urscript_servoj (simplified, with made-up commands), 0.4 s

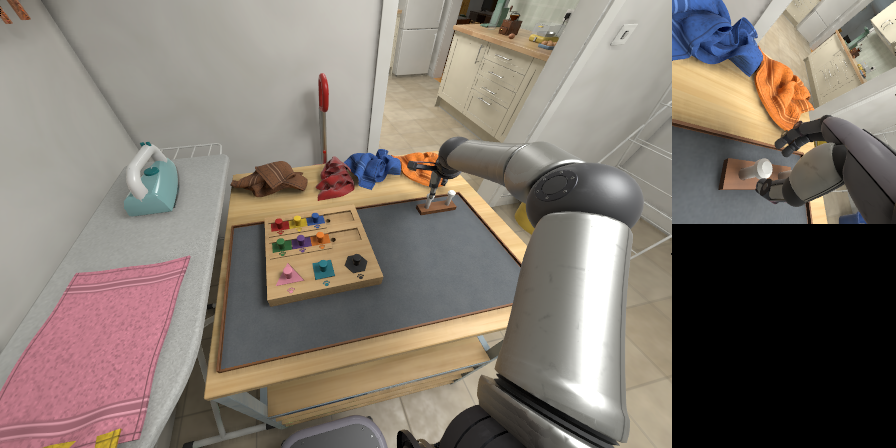R joints 128 37 11 64 -63 -35 46, 624 -421 941, 0 0 -100, 82 -57 0, 38, tips 12 14 105, 20 65 105, 5 65 105, -8 34 55. Torso joints 729. Base. Head -12 47. Camera 129 -19 1402, 67 -15 -73, -21 -98 0
servoj([2.2334, 0.6402, 0.1936, 1.1195, -1.0999, -0.6135, 0.8100])
rq_move(136)
set_thumb([0.012, 0.014, 0.105])
set_index([0.020, 0.065, 0.105])
set_middle([0.005, 0.065, 0.105])
set_ring([-0.008, 0.034, 0.055])
set_torso([0.729])
set_base([0.000, 0.000, 0.0000])
set_head([-0.2165, 0.8163])

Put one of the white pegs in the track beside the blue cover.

servoj([2.2274, 0.6378, 0.1834, 1.1306, -1.1079, -0.5947, 0.8271])
rq_move(150)
set_thumb([0.012, 0.018, 0.105])
set_index([0.020, 0.062, 0.105])
set_middle([0.005, 0.061, 0.105])
